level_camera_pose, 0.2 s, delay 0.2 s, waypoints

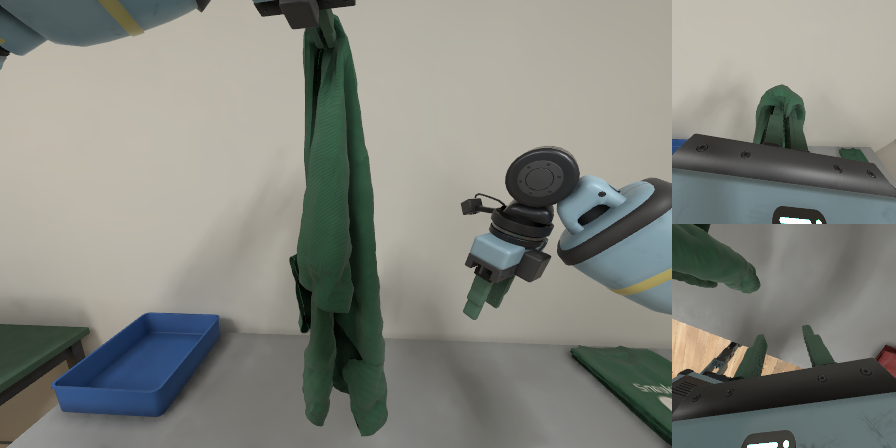R 234 225 367, -11 98 18, 85 0 52, 51. L -16 -166 417, 21 22 95, 98 0 -22, 5. Base. Head 3 14. Camera 683, 0 25 97, 100 0 0
R559556342489598518585500552051 L496459354521522595598500478005 B500500500 E500500

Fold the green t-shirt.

R559556342488598519585500552051 L495466347522530593597500477003
